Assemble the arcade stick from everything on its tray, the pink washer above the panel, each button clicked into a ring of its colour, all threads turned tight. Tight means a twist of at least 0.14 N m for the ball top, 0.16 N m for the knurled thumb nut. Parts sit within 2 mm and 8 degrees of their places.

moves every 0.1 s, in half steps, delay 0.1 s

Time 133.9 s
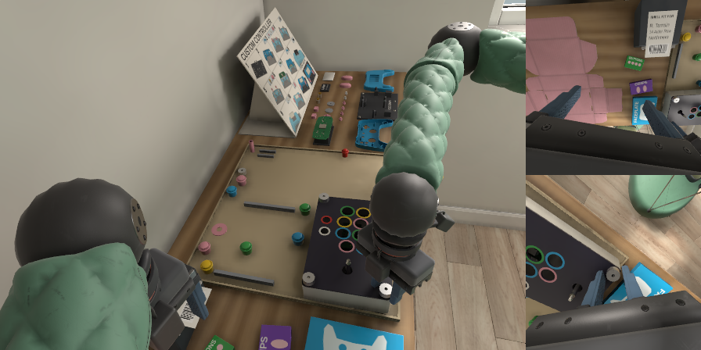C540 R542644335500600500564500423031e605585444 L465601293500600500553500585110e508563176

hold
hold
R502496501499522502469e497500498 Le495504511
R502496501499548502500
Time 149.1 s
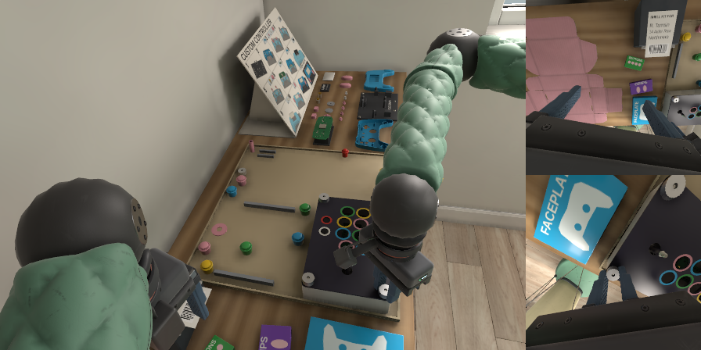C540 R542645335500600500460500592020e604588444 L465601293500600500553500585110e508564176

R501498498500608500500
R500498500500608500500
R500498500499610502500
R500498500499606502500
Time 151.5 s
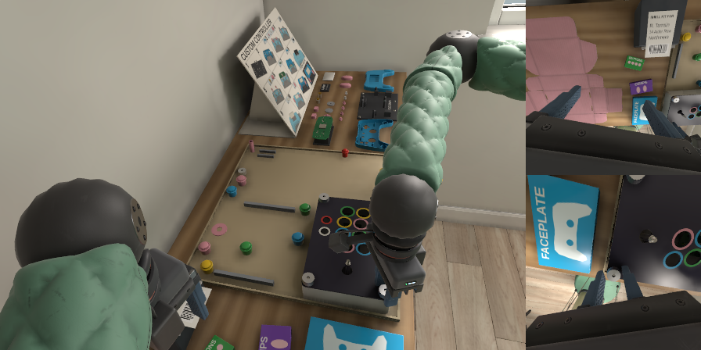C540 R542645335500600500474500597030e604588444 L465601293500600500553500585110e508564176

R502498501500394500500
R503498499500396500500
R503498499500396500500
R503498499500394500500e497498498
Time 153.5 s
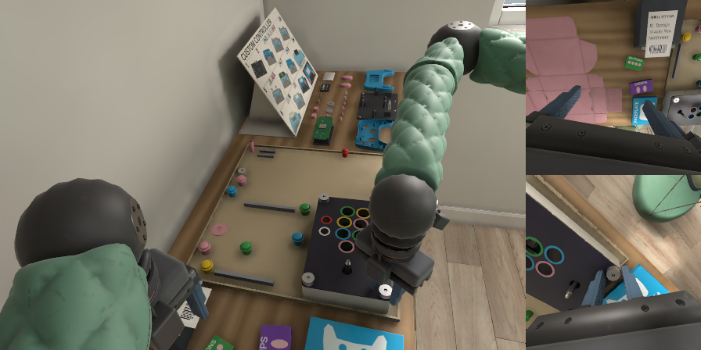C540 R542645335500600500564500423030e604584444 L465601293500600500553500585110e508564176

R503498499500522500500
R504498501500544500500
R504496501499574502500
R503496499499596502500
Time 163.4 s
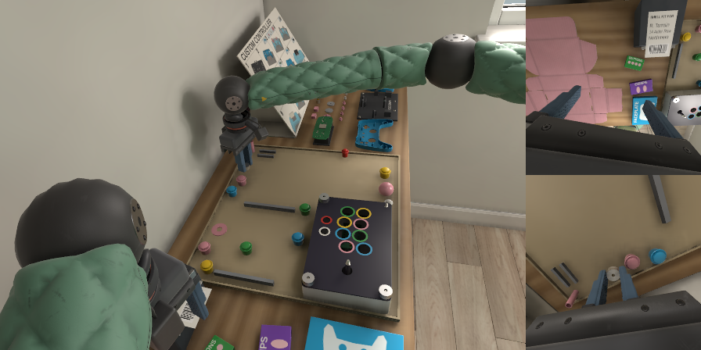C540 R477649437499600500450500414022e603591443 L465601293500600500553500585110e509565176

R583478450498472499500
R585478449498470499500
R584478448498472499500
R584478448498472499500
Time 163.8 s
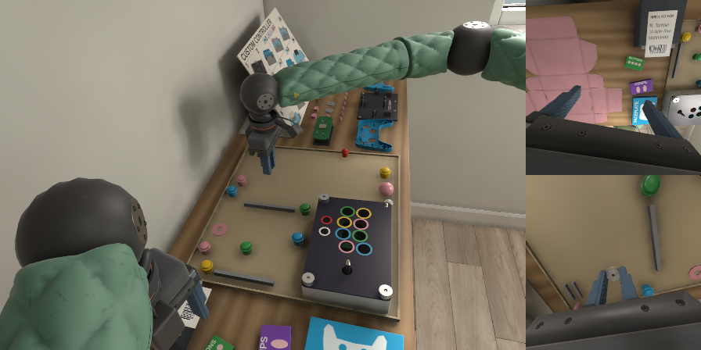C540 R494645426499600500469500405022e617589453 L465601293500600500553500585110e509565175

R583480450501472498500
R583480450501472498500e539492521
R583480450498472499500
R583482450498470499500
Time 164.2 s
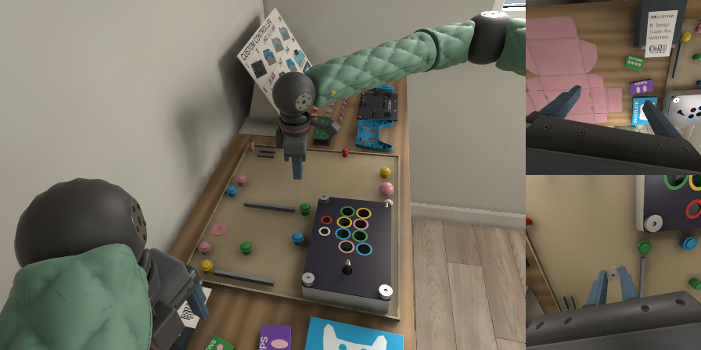C540 R512641415499600501490501401022e629587460 L465601293500600500553500585110e509565175

R584486448498470499500
R584486448498472499500
R584488448498472499500
R584490448498470499500
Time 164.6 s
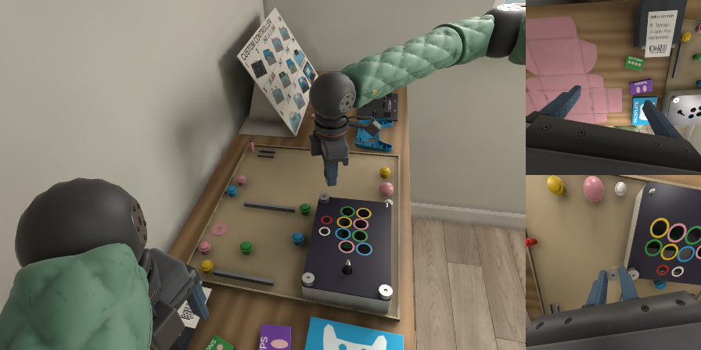C540 R530638403499600500512500401022e639586465 L465601293500600500553500585110e509565176

R583492450498470499500e527498511
R583496450500472500500 Le493498514
R574498456501476498500
R559500463499480497500
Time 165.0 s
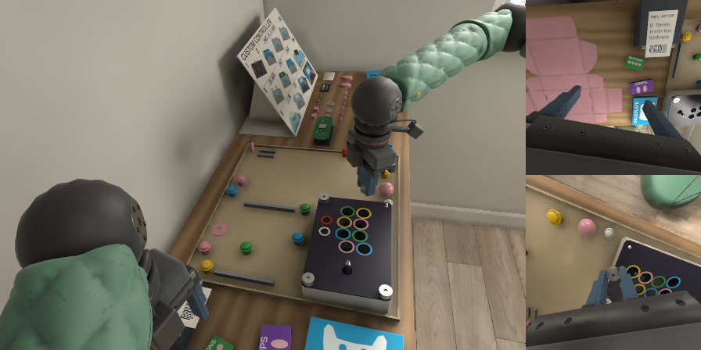C540 R547637392499600501533501406022e648585468 L465601293500600500553500585110e509565176

R541510475498486499500
R526510486500492500500
R514508493500496500500
R507504497
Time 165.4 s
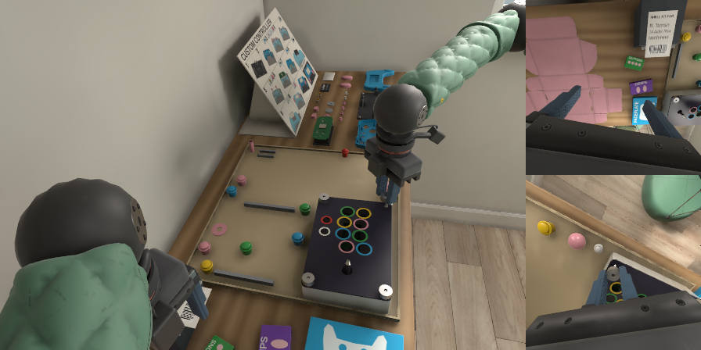C540 R555639387500600500542500409022e651585469 L465601293500600500553500585110e508564176

R503502499
R503500499
hold
hold
hold
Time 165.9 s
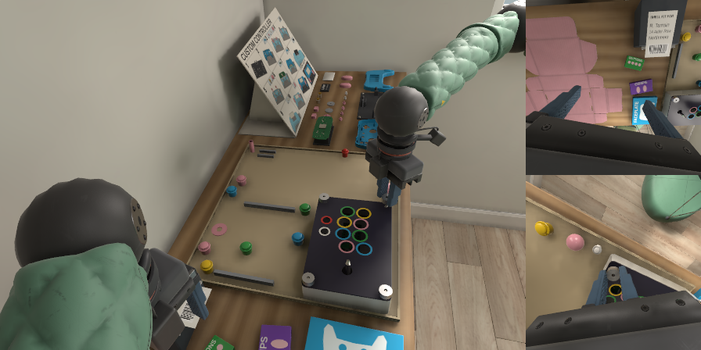C540 R555640387500600500542500409022e651586469 L465601293500600500553500585110e509564176

R504500501
R506504499
R504504498
R503504499
R502504501
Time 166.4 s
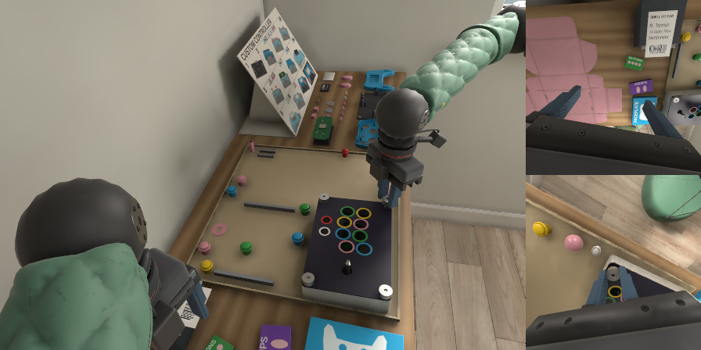C540 R556641387500600500542500409022e651586469 L465601293500600500553500585110e509564176

R502506501
R503506499
R503506499
hold
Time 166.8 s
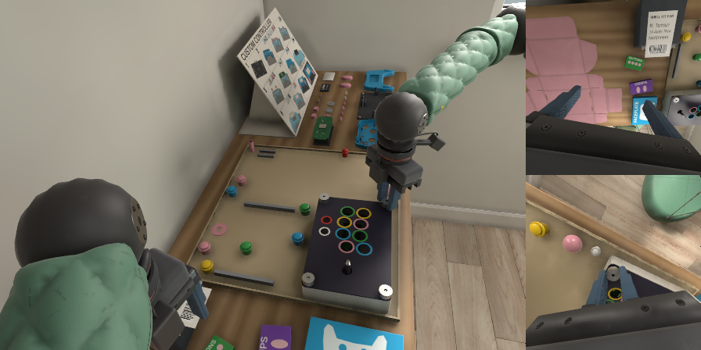C540 R556643387500600500542500409022e651587469 L465601293500600500553500585110e509564176

R502500501
hold
hold
R503500499500520500500
R503500499500546500500
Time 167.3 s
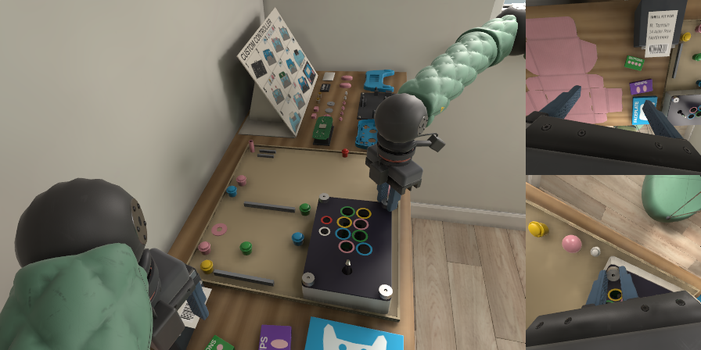C540 R556644387500600500540500408022e651588469 L465601293500600500553500585110e508564176

R503500499499574502500
R503500499499598502500
R503500499500608500500
R503500499498610499500e494504498
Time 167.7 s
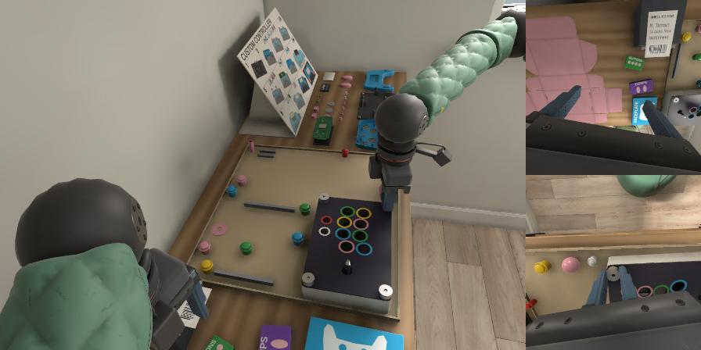C540 R556644387500600500481500402021e651589469 L465601293500600500553500585110e508564176

R503498499499606502500
R503498499500606500500
R503498499500608500500
R503498499499606502500
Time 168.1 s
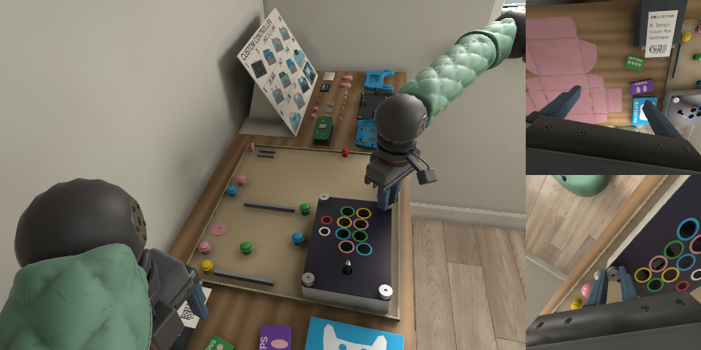C540 R556644387500600500416500446021e651590469 L465601293500600500553500585110e509565176

R503498499499608502500e493510495
R503498499500608500500
R503498499500610500500
R503498499499606502500e495508497
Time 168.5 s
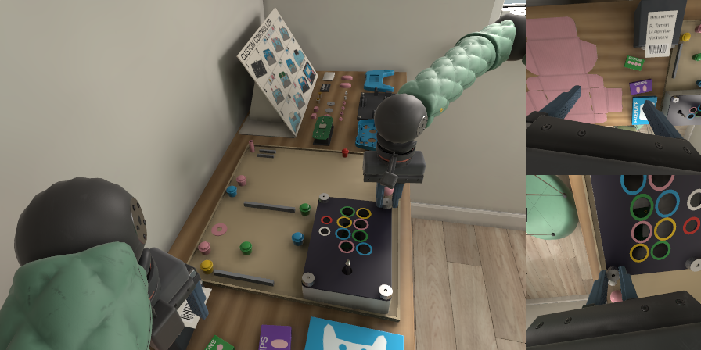C540 R556644387500600500403500526020e651591469 L465601293500600500553500585110e509564175

R503498499499606502500 Le493506514
R503498499500608500500e492508497
R503498499500606500500
R503498499500608500500
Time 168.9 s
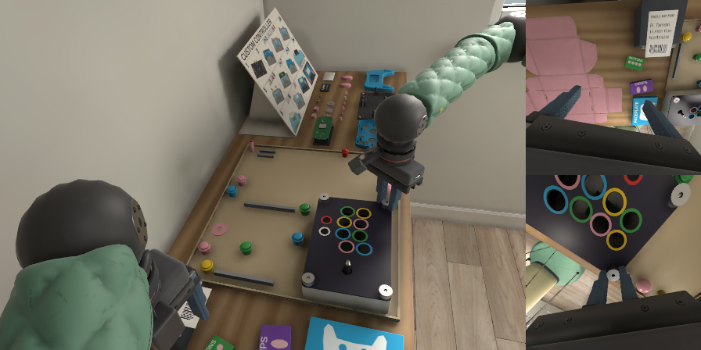C540 R556644387500600500452500588020e651592469 L465601293500600500552500585110e509565175

R503498499500608500500e496504499
R503498499500608500500
R503498499500608500500
R503498499500608500500
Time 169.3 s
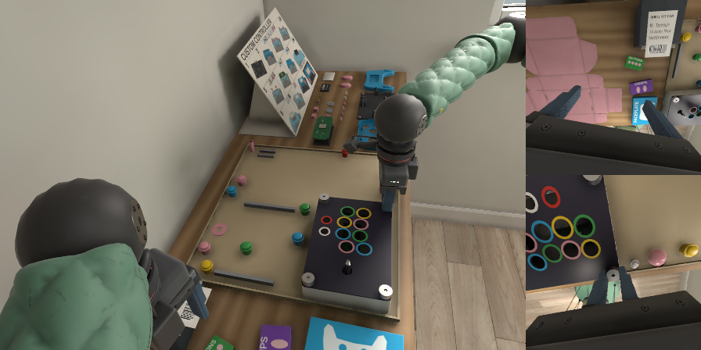C540 R556644387500600500532500595020e651593469 L465601293500600500553500585110e509565176

R503498499500606500500
R503498499500608500500e496504499
R503498499500606500500
R503498499500608500500
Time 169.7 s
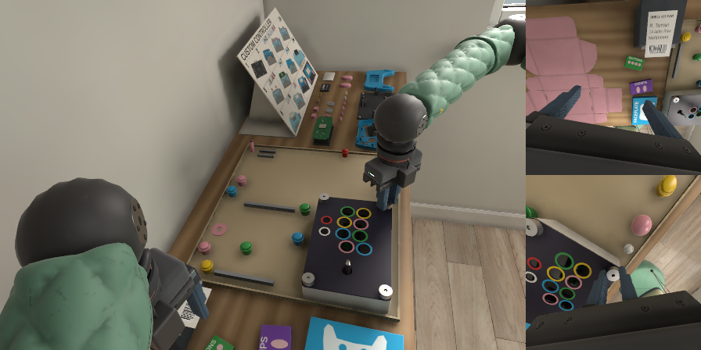C540 R556644387500600500591500542020e651594469 L465601293500600500553500585110e508565176

R503498499500606500500
R503498499500606500500
R503498499500580500500e493508495
R503498499500536500500
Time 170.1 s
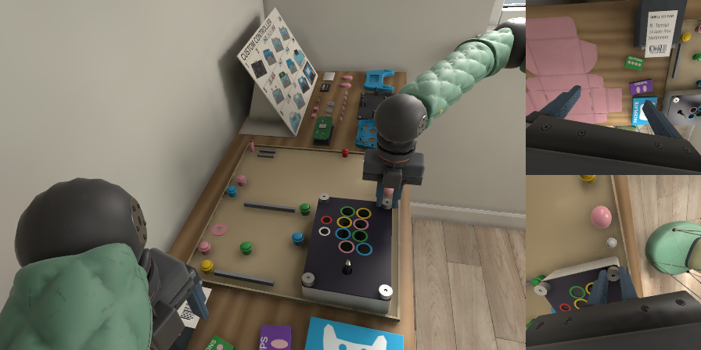C540 R556644387500600500594500466020e651596469 L465601293500600500553500585110e508565176

hold
hold
R503498499500496500510
R503498499500478500500
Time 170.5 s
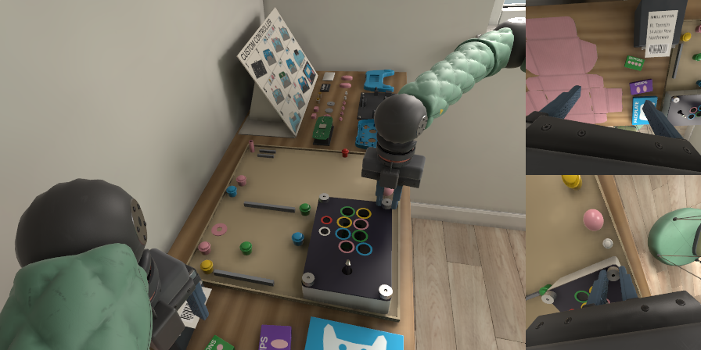C540 R556644387500600500591500458020e651596469 L465601293500600500553500585110e508564175

R503498499500454500500
R502498501500426500500
R502498501499404502500e496494499
R502498501499396502500
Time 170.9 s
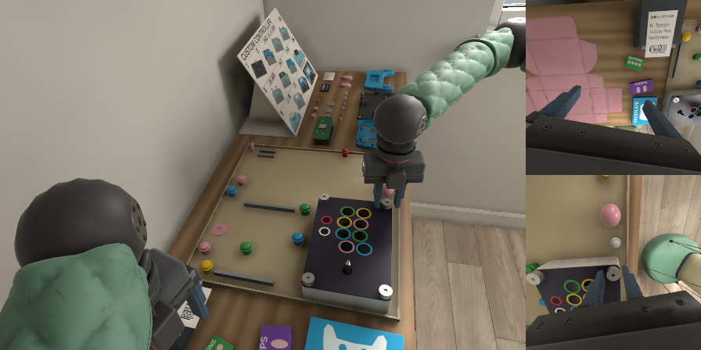C540 R556644387500600500600500500030e651596469 L465601293500600500553500585110e509564175

R503496502502394501500
R503494499502392501500
R503496499500394500500e494496498
R503498499500394500500
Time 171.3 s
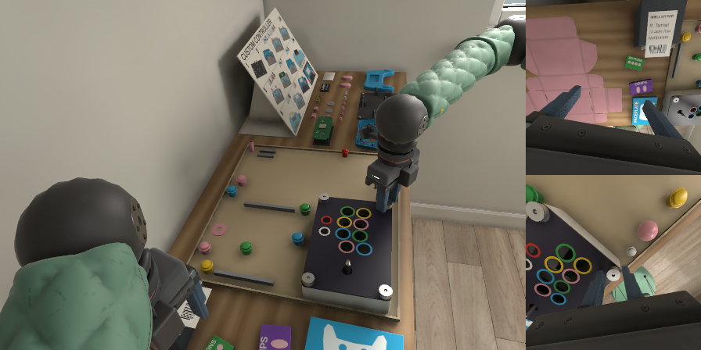C540 R556644387500600500569500572030e651594469 L465601293500600500553500585110e508564176

R503498499500392500500
R503498499500392500500
R502498501500392500500e494498498
R503498502500394500500
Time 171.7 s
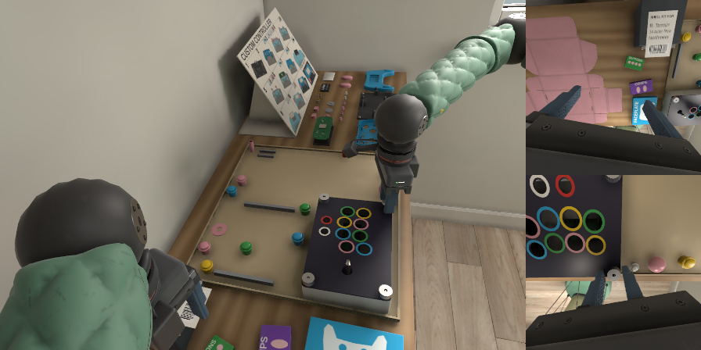C540 R556644387500600500495500600030e651593469 L465601293500600500553500585110e508564176

R504496501500392500500
R503496499500394500500e492500497
R503498499500396500500
R502498501500392500500e496496499
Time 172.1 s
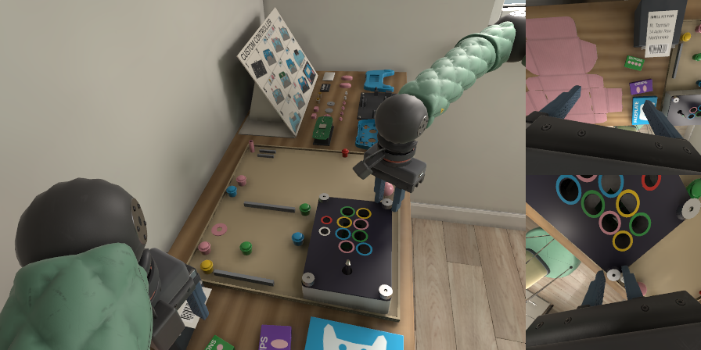C540 R556644387500600500424500565030e651592469 L465601293500600500553500585110e508564176

R502498501500392500500
R502498501500392500500
R503498499500394500500
R503496499500394500500e494498498
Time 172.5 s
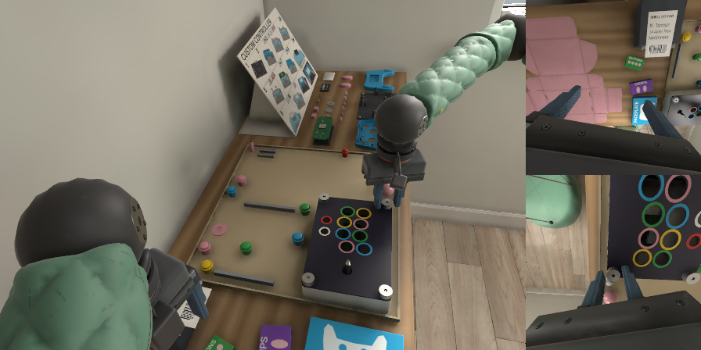C540 R556644387500600500401500488030e651591469 L465601293500600500553500585110e508564176

R503496499500394500500
R502498501500394500500
R502498501500394500500e494498498
R503498502500394500500
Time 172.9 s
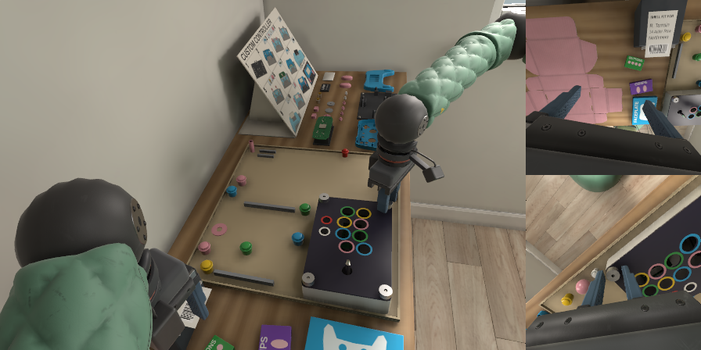C540 R556644387500600500441500420030e651590469 L465601293500600500553500585110e508564176

R503496499500392500500
R503498499500394500500
R503498499500394500500e494500498
R502498501500422500500
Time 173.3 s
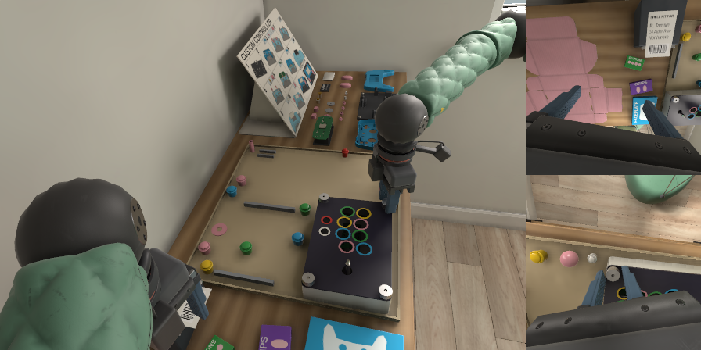C540 R556644387500600500518500402030e651590469 L465601293500600500553500585110e508564176

R502496501500466500500
R503498499
hold
R503498499500500500469
R502498501500514500500
